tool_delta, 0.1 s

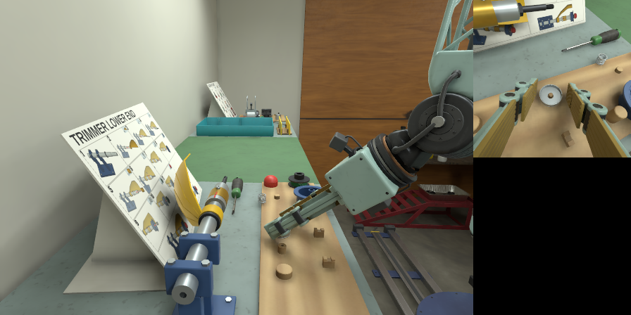R 97 308 569, -61 67 43, 58 0 81, 57. Base. Camera 347, 0 28 96, 100 1 0

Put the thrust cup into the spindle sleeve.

R500499500500500500475 B500500500
